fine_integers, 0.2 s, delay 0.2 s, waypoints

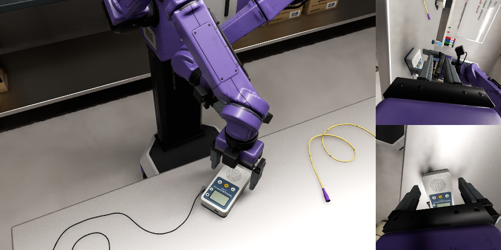R 563 -172 44, 0 0 -100, 88 47 0, 94. L 464 -118 125, 98 10 -19, 19 4 98, 28. Camera 902 -469 691, -60 31 -74, 46 89 -1
56345,-17173,4430,16220,26874,19,9400,46362,-11824,12503,12717,14474,11659,2793

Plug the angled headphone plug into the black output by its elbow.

56355,-17208,1985,16224,26861,31,9400,46277,-11819,12456,12715,14470,11658,2793
